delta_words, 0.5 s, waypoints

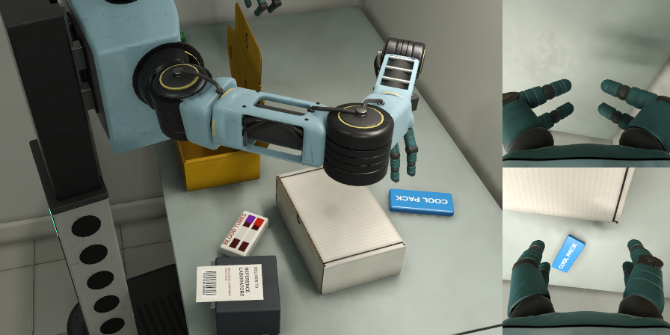R 254 868 980, -2 100 3, -43 -3 90, 112, tips 19 -66 131, 19 66 131, -19 66 131, -19 -66 131. L 13 865 1518, 1 100 -3, -43 3 90, 34, tips 19 25 109, 19 -25 109, -19 -25 109, -19 24 109. Base. Camera 1003, -1 68 73, 100 1 0

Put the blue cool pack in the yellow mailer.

R right 67 down 44 near 12 tipnear 1 cw 25 close 25t500515500i500482501m500481501r500518501 L right 1 tipaway 0 close 1t500500500i500499500m500500500r500500500 B500500500
